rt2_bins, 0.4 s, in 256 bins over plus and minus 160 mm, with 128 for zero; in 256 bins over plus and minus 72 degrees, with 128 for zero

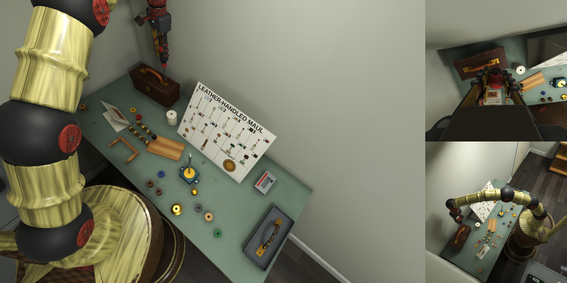R 773 33 307, 0 1 -100, -58 -81 0, 31. Base. Camera 54 -276 886, 50 0 -87, 20 -97 12

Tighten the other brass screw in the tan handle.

0 128 129 128 128 128 213 214 128 128 128
